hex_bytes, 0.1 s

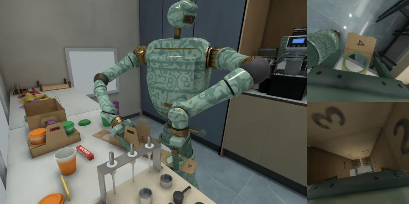R -83 434 660, 69 60 -41, 51 0 86, 96. L 121 439 544, 8 100 -5, -51 -1 -86, 97. Base. Camera 456, 0 32 95, 100 -1 0

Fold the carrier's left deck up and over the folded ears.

8008008008008008002128008008008008008001F0800800800
